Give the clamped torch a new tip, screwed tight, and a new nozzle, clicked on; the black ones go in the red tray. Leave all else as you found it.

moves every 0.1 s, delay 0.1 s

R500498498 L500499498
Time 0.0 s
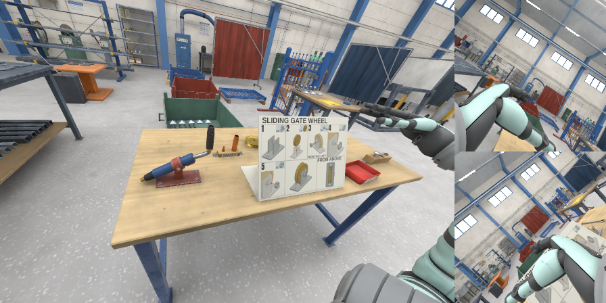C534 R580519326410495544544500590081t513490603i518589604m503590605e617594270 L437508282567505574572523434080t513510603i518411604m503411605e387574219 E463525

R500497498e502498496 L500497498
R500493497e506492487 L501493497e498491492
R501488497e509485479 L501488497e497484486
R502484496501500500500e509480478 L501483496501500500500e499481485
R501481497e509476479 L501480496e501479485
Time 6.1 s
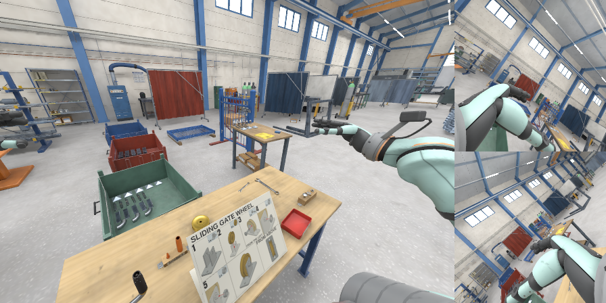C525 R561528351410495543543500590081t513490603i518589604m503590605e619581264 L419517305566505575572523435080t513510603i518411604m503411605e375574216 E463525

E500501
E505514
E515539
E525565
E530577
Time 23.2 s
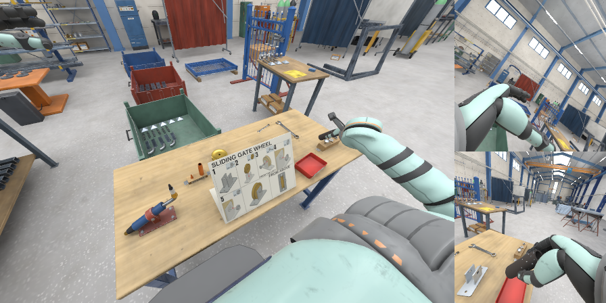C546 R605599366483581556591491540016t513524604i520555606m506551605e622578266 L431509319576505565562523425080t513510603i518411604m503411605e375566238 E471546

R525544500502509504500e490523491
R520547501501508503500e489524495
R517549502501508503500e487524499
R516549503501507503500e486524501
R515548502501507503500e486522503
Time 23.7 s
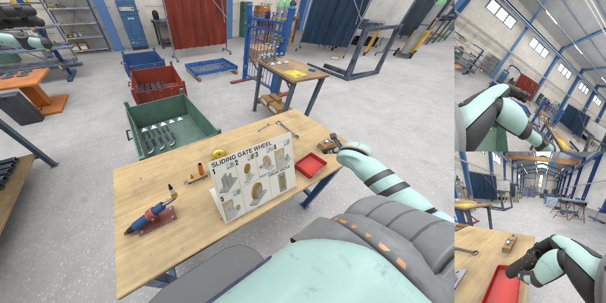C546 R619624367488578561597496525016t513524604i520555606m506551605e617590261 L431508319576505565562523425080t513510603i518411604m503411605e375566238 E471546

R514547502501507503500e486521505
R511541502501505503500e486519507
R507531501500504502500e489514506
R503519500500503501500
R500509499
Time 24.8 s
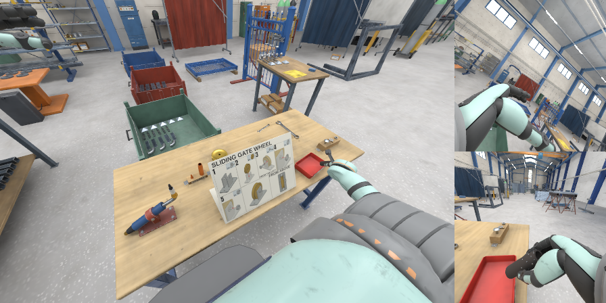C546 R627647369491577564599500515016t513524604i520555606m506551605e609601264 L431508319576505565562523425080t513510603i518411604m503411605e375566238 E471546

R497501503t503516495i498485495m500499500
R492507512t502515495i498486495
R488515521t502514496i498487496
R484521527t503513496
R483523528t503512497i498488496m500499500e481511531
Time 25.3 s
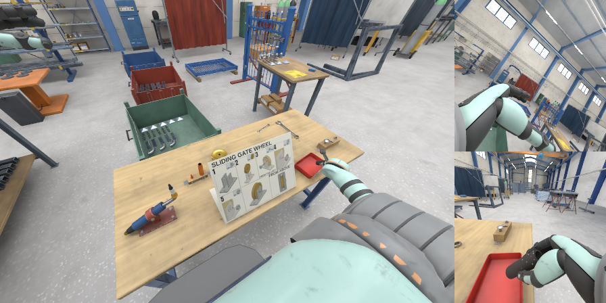C546 R624651375491577564599500515017t512524604i520555606m505551605e605604271 L431508319576505565562523425080t513510603i518411604m503411605e375566238 E471546

R487523523e483508528 L499499499
R492522515m501500500e484507521
R496520507t503512497e487505514
R498515501i498489497
R499512499
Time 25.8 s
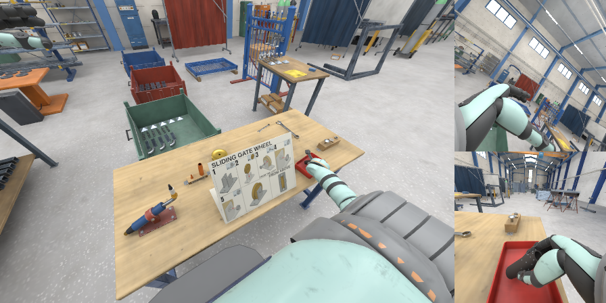C546 R618665386491577563599500515017t513523605i520555606m506551605e596609283 L431508319576505565562523425080t513510603i518411604m503411605e375566237 E471546

R500510498m499500500
R499509499
R499507500
hold
R500499499t502511497m500497499
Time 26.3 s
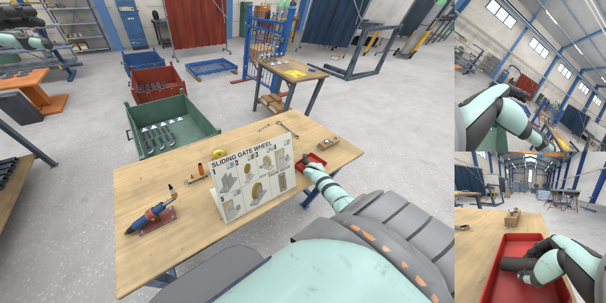C546 R618672386491577564599500515019t513523605i520555606m505553606e593610287 L431509319576505565562523425080t513510603i518411604m503411605e375566238 E471546

R500498498
hold
hold
hold
R499498499
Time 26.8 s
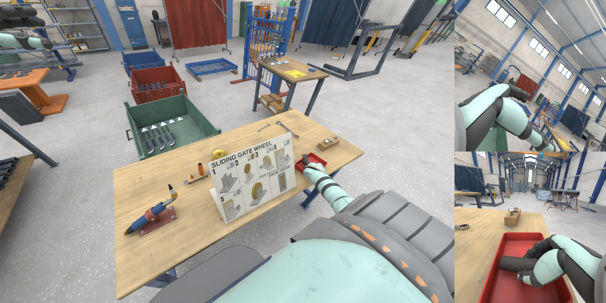C546 R618672386491577564599500515019t514522605i520554606m505553606e593610286 L431508319576505565562523425080t513510603i518411604m503411605e375566238 E471546

R498498499
hold
hold
Rt500510498i499491498
Rt500504499i500497499m500499499
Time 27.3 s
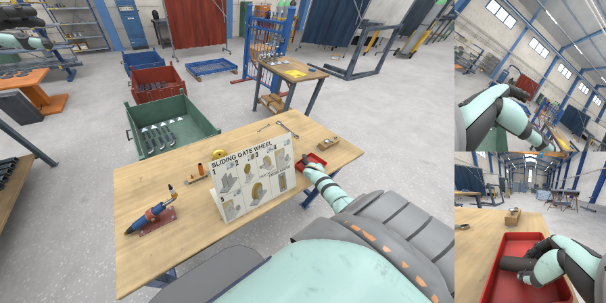C546 R617672386491577564599500515019t514522605i520554606m505553606e593611286 L431509319576505565562523425080t513510603i518411604m503411605e375566238 E471546

Rt500499500i500501500m500501500
Rt501499500m500501500
Rt501498500i499502500m500502500
Rt501498500i500502500m500503500
Rt500496500i500506500m500506500
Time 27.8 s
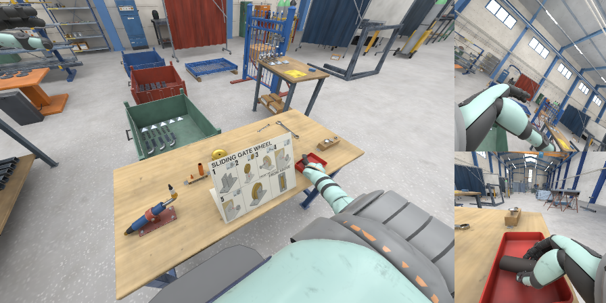C546 R617672386491577563599500515024t513520605i520556606m505556606e592611286 L431509319576505565562523425080t513510603i518411604m503411605e375566238 E471546

Rt500492499i500508499m500510499
Rt500495499i500506499m500507499
Rt500498500
Rt500501500m500500499
Rm500499500
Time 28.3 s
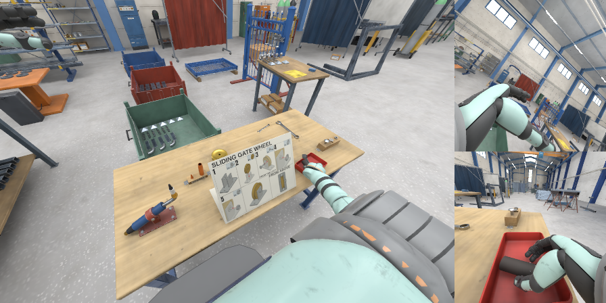C546 R618672386491577564599500515038t513514604i520564605m505564605e593611286 L431509319576505565562523425080t513510603i518411604m503411605e375566238 E471546

Ri500499500
hold
hold
R500485496
R501471494
R502461493501499501500t499500500e520490484
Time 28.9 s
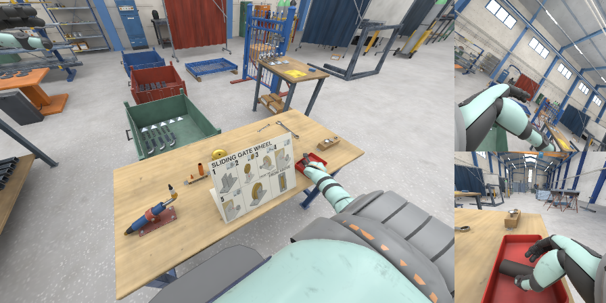C546 R618668385491577563599500514036t513515604i520563605m505563605e594610285 L431509319576505565562523425080t513510603i518411604m503411605e375566238 E471546

R503456492502497501500e524485482
R505461491504493501500e524483480
R507467490506490502500e525480478
R508471489508488503500e525477478
R508472489508487503500
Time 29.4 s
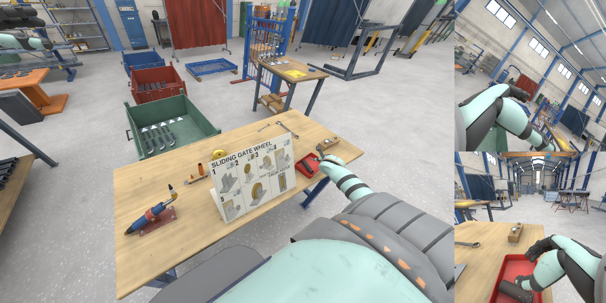C546 R620648381481572567597501526036t512515604i520563605m505563605e606602274 L431509319576505565562523425080t513510603i518411604m503411605e375566238 E471546

R508474490508487502500
R507477491507488502500
R505482492505491502500
R503487494504494501500
R502492497
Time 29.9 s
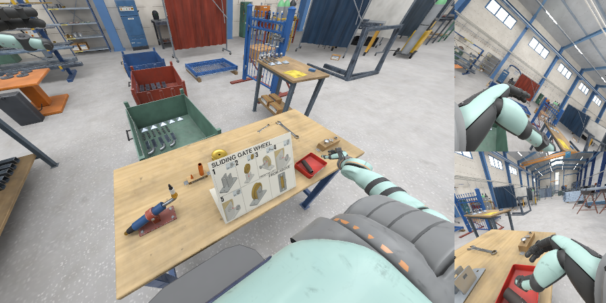C546 R623636377464562569589500546036t512515604i520563605m505563605e616590265 L431509319576505565562523425080t513510603i518411604m503411605e375566238 E471546

R500496499501499500500
hold
hold
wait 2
B499499501
B497495504
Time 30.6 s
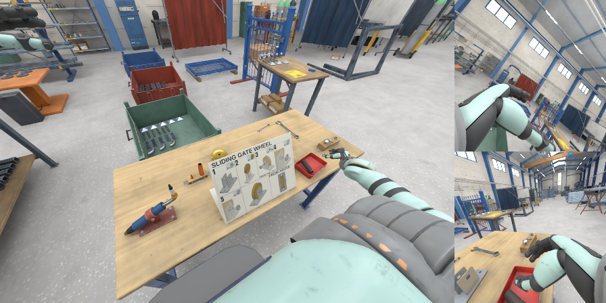C546 R623635376463561570588500547036t512515604i520563605m505563605e617588264 L431509319576505565562523425080t513510603i518411604m503411605e375566238 E471546

B495490509
B492484515
B488479519
B485474524
B483469528
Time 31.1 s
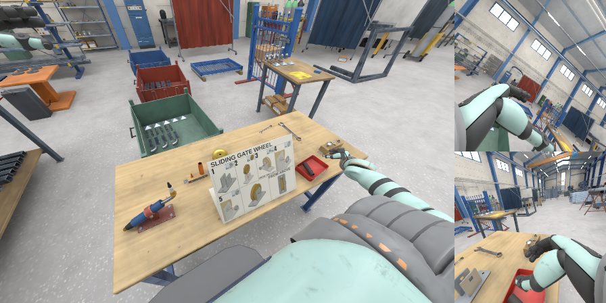C546 R624635376463561570588499547036t512515604i520563605m505563605e619588264 L431509319576505565562523425080t513510603i518411604m503411605e377566238 E471546

B481464532
B479460536
B477456540
B475452544
B474449547
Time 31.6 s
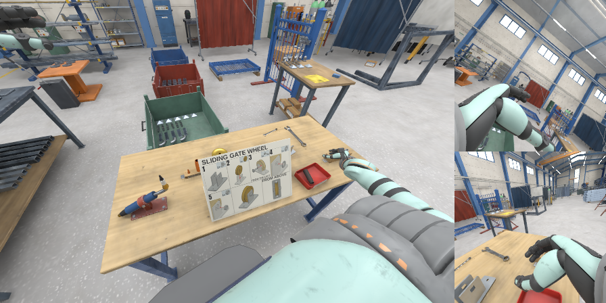C546 R624635376463561570588499547036t512515604i520563605m505563605e618588264 L431509319576505565562523425080t513510603i518411604m503411605e376566238 E471546

B472446549
B470443551
B470441553
B469439555
B468437556
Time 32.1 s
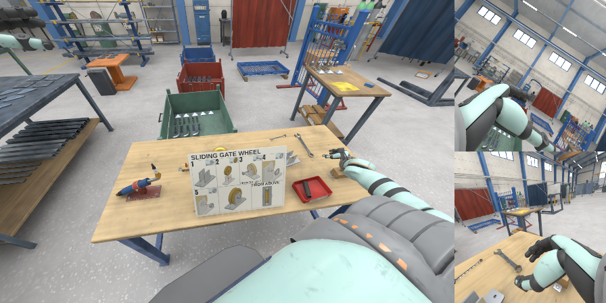C546 R623635377463561570588500547036t512515604i520563605m505563605e618588265 L431509319576505565562523425080t513510603i518411604m503411605e375566239 E471546

B468436557
B468437557
B468437557
B469437557
B469438556
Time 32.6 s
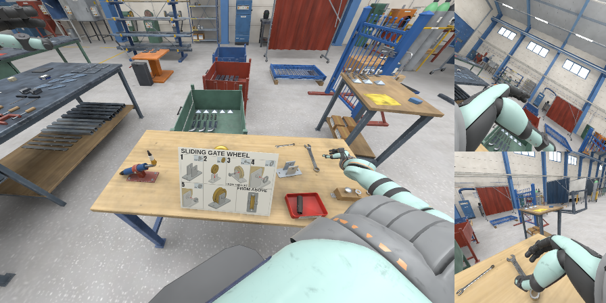C546 R623635377463561570588500547036t512515604i520563605m505563605e617588265 L431509319576505565562523425080t513510603i518411604m503411605e375566238 E471546

B469440554
B470442552
B472445550
B473448547
B474450545
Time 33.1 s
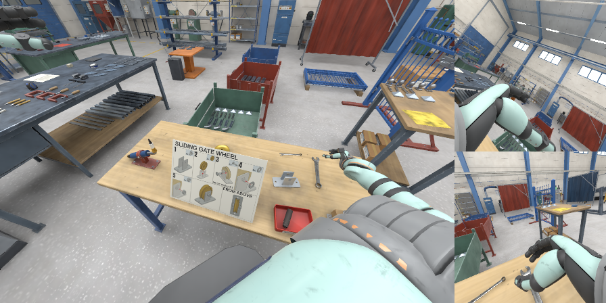C546 R623635377463561570588500547036t512515604i520563605m505563605e616588265 L431508319576505565562523425080t513510603i518411604m503411605e374566238 E471546

B476454542
B478458538
B480463533
B483467530
B485472526
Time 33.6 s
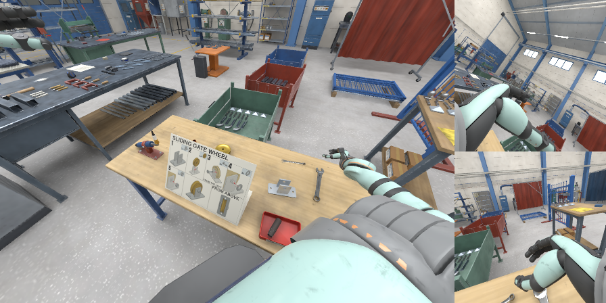C546 R623635376463561570588500547036t512515604i520563605m505563605e616588264 L430508319576505565562523425080t513510603i518411604m503411605e374566238 E471546

B487477521
B490483516
B493488511
B496493507
hold
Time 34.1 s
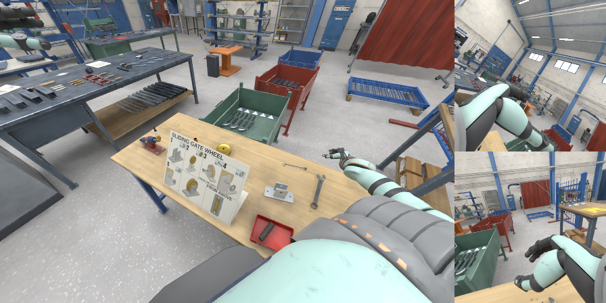C546 R623635376463561570588500547036t512515604i520563605m505563605e616588264 L430508319576505565562523425080t513510603i518411604m503411605e374566237 E471546

hold
hold
hold
hold
hold
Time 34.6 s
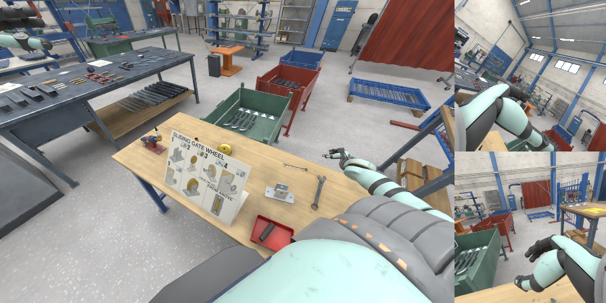C546 R624635376463561570588500547036t512515604i520563605m505563605e618588264 L431509319576505565562523425080t513510603i518411604m503411605e376566238 E471546

hold
hold
hold
hold
Rt500499501i500502501m500499499
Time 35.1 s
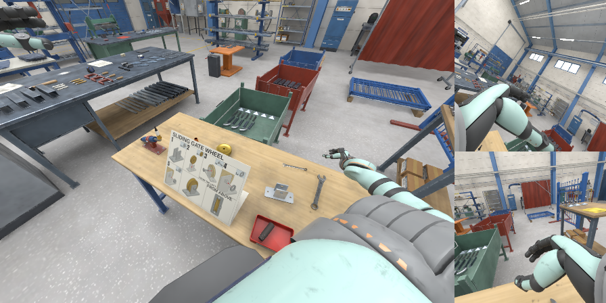C546 R623635376463561570588500547036t512515604i520563605m505563605e617588264 L431509319576505565562523425080t513510603i518411604m503411605e375566238 E471546

Rt500493501i498510501m499489494
Rt500484501i496518501m499476478
Rt500479499i495521498m500476468
Rt501482498i495515497m501487469
hold
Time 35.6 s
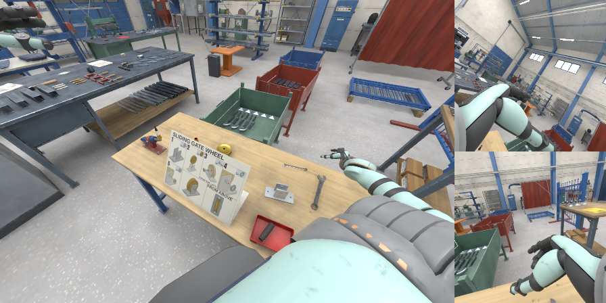C546 R623635376463561570588500547049t512500606i516582606m504541584e617588264 L431509319576505565562523425080t513510603i518411604m503411605e375566238 E471546

Rt500495499m500499492
Rm500499495
Rt500501500i500499500
R499500500499498498500t500507501i500493501
R498504501496495495500t500510499i499488495m500500499
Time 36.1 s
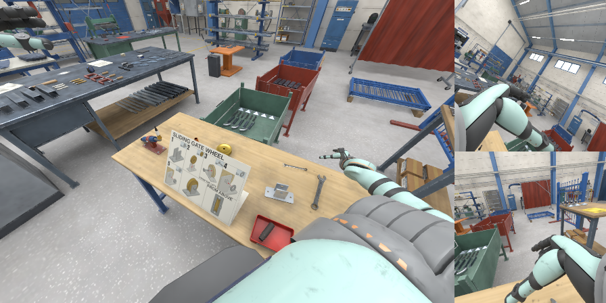C546 R623635376463561570588500547060t513489603i513588604m505537564e617588264 L431509319576505565562523425080t513510603i518411604m503411605e375566238 E471546

R496507503494492492500t500512494i500490491
R494510504492490490500t500511492i500492488
R493514505489488488500i500492489
R492516506488486486500i501490494
R492517506487484485500i501490497
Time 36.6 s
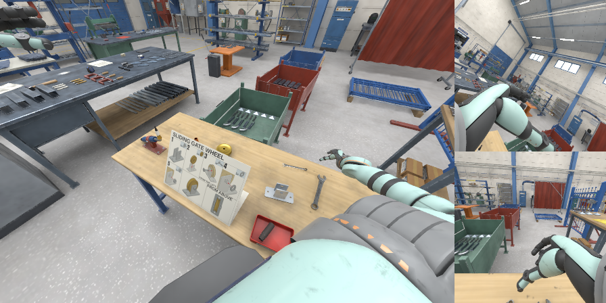C546 R621642378464576555579493561030t508511605i513570594m505537562e620581273 L431509319576505565562523425080t513510603i518411604m503411605e375566238 E471546

R492517506487484485500t500498489i501495499
R492517506487484484500t500506493i500497500
R492517506487484484500t501510495i500498500
R492516506487485485500t501509498i500499500
R492516505487486485500t500500499i501497499m500500499
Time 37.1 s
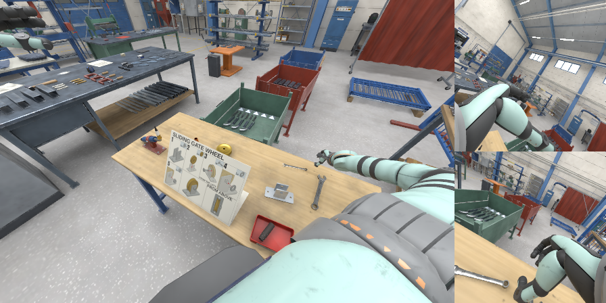C546 R617654381477594524553491584023t513513592i514560592m505537563e617570292 L431509319576505565562523425080t513510603i518411604m503411605e375566238 E471546

R493514503489487486500t500499500i500499500m501500500
R494512502491489489500t500501499m501500500
R495509501493492492500t501504500i500501501m500500501
R496506500495494494500t500500499i500499500m499500500
R498503499497497497500t500499500i500501500
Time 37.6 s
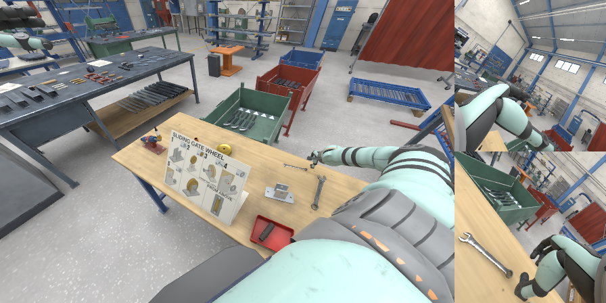C546 R615662383497600503532498595018t514517590i514559592m506537562e610569306 L431509319576505565562523425080t513510603i518411604m503411605e375566237 E471546

R499500499499499499500t500502500
hold
R499498498
hold
hold
hold
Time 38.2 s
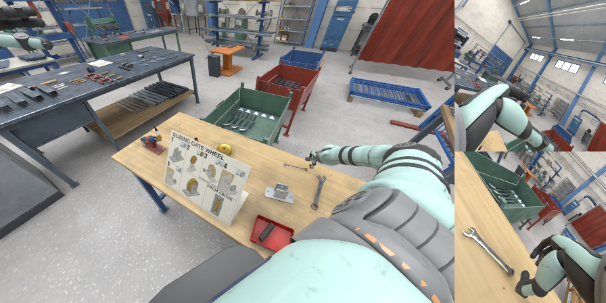C546 R614663384500600500529500596017t514519590i514560592m505537562e608569307 L431509319576505565562523425080t513510603i518411604m503411605e375566237 E471546

hold
R499498498
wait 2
R500508499
R500519500499500499500
R500523500
R501524501
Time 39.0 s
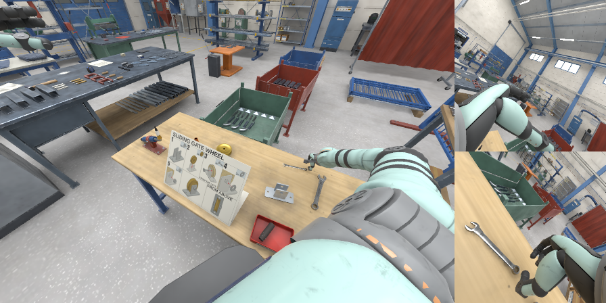C546 R614669384500600499529501596017t514519590i514560592m505537562e606573308 L431509319576505565562523425080t513510603i518411604m503411605e375566238 E471546

R501520500
R500513499501501500500
R499506499
hold
hold
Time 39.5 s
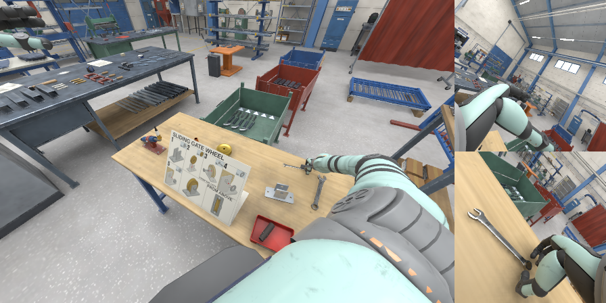C546 R615678384500600500530500596017t514519590i514560592m505537562e600582310 L431509319576505565562523425080t513510603i518411604m503411605e375566237 E471546

hold
hold
R500500499
R500501498
R499502498
R499503498
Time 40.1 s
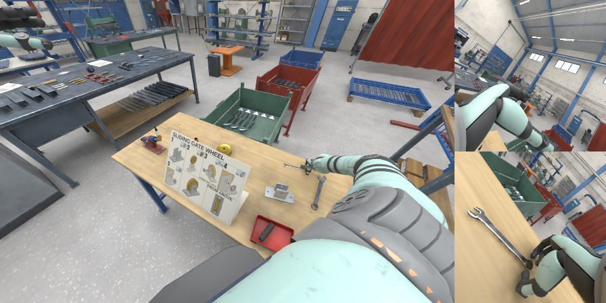C546 R615679384500600500530500595017t514519590i514560591m505537562e600583310 L431509319576505565562523425080t513510603i518411604m503411605e375566237 E471546

R500498498
hold
hold
hold
R499498499
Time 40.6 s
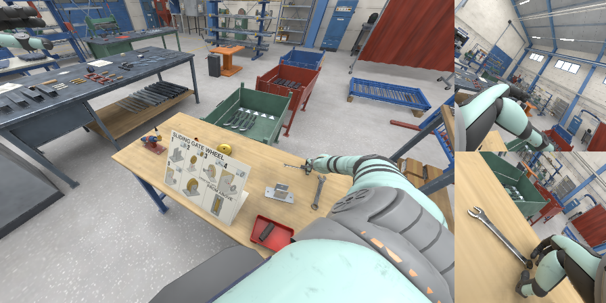C546 R615679384500600500530500595016t514519590i514559591m505537562e599583311 L431509319576505565562523425080t513510603i518411604m503411605e375566238 E471546

hold
Ri500499501
R499498498t500504500i500495500
Rt501504500
Rt501504500i501495500
Ri501495500
Rt500502500i500495500
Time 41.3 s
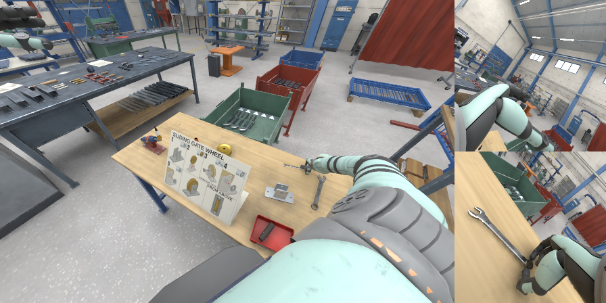C546 R615679384500600500530500595010t514523590i515555591m505536562e600583310 L431509319576505565562523425080t513510603i518411604m503411605e375566238 E471546

Rt500502500i500495500
Rt500503500i500495500
Rt500503500i501495500
Rt500501499i500498499
Rt500504497i501496497m500500498
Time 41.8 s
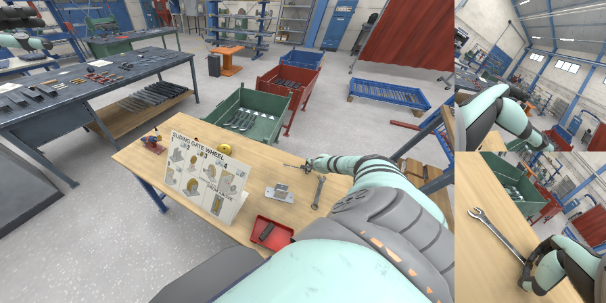C546 R615679384500600500530500595005t515526591i515549592m505536562e600583310 L431509319576505565562523425080t513510603i518411604m503411605e375566238 E471546

Rt501508496i502493495m500500497
hold
Rt501509497i501491496m500500497
hold
Rm501500497
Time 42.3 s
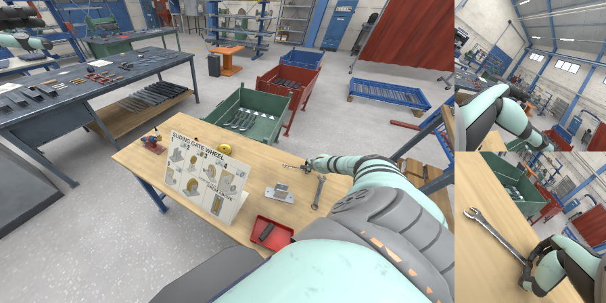C546 R615679384500600500530500595004t515526590i516549591m505537558e600583310 L431509319576505565562523425080t513510603i518411604m503411605e375566237 E471546

Rt501509496
hold
R499489499m500500498
R497475500
R494465500
R491459500i502491495m500501498
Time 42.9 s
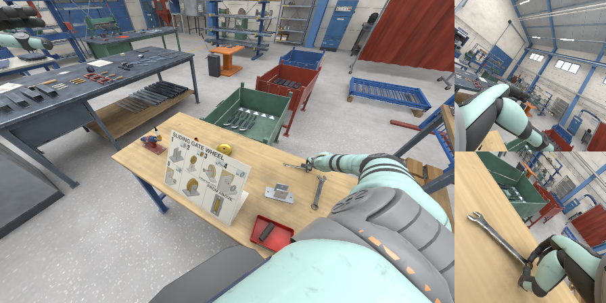C546 R614674384500600500530500595004t515526590i515549592m506537555e603579309 L431509319576505565562523425080t513510603i518411604m503411605e375566237 E471546

R489455501
R486453502
R484451503
R483449503499499500500
R483448500499497500500
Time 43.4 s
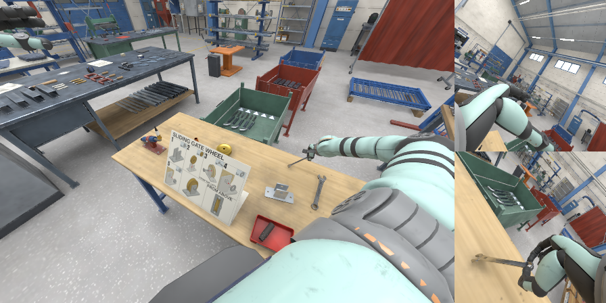C546 R608650386501600500530499595005t515526590i516549592m506538553e610560307 L431509319576505565562523425080t513510603i518411604m503411605e375566238 E471546

R484448498500496500500
R485448496501495500500
R486447494500494500500
R486447493500493500500
R486447493500493500500
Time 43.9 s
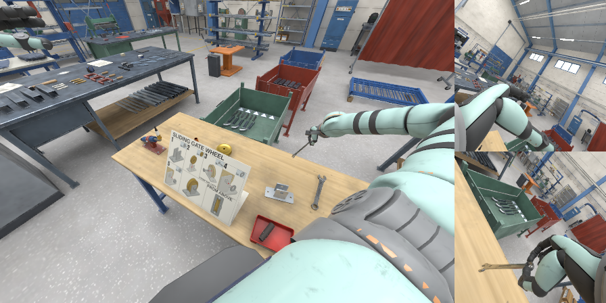C546 R600622386502600501522499598004t515526590i516549592m506538553e611537303 L431509319576505565562523425080t513510603i518411604m503411605e375566237 E471546

R484448492500492500500
R482449491501491499500
R478452490501490499500e494472483
R473455488501488499500
R467462485501485499500
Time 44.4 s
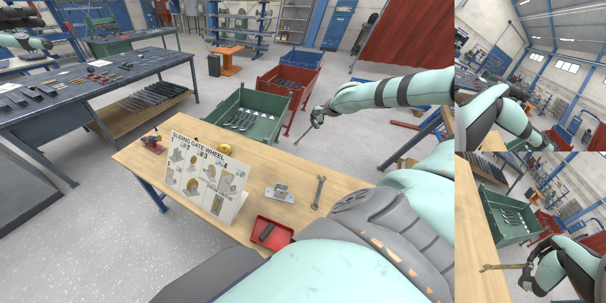C546 R590595382504600503506497600004t515526590i516549592m506538553e608517295 L431509319576505565562523425080t513510603i518411604m503411605e375566238 E471546

R461470482501483499500
R457480481501483499500
R455489481501482499500
R455495480502482498500
R455497480502482498500
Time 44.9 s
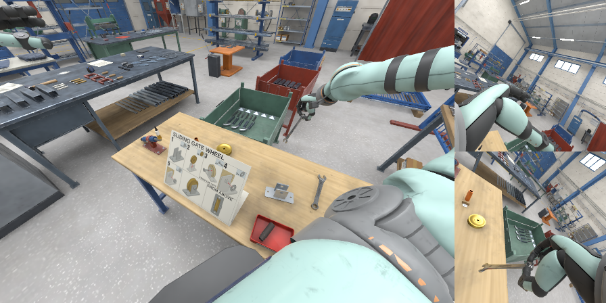C546 R569581373506600507474495597004t515526590i516549592m506538553e605509289 L431509319576505565562523425080t513510603i518411604m503411605e375566238 E471546

R455496480501482499500
R455496480501482499500
R455495480501481499500
R456494480501482499500
R457493481502482499500
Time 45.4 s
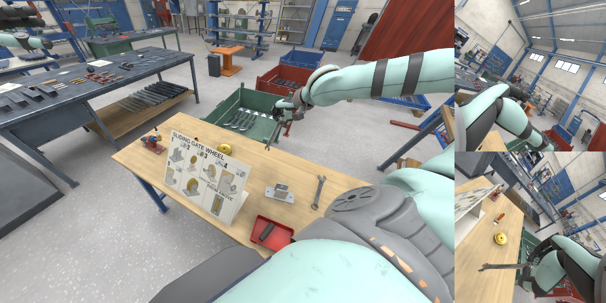C546 R544580362508599512443495582004t515526590i516549592m506538553e607513292 L431509319576505565562523425080t513510603i518411604m503411605e375566238 E471546

R457492481502482499500
R458491481501482499500
R458490482501482499500e494552539
R458489482501482498500
R458489481502482498500
